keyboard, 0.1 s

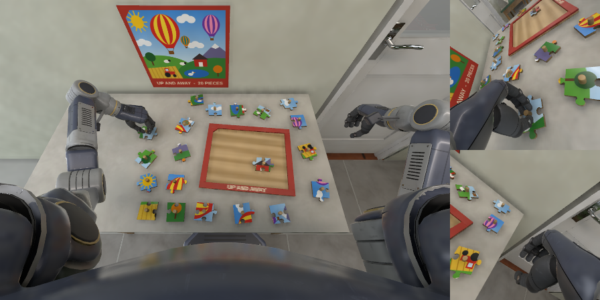R 433 500 344, 0 100 0, 0 0 100, 27, tips 15 26 124, 21 68 126, 4 68 125, -12 69 122, -28 70 109. L -332 613 416, 0 100 0, -99 0 -17, 7, tips 15 -37 124, 24 -58 125, 6 -58 124, -10 -40 63, -21 -39 57. Base. Head 0 62. Camera 636, 0 88 47, 100 0 0

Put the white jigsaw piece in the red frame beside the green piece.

R> x1 L> r1 x2 little 0 -1 -1
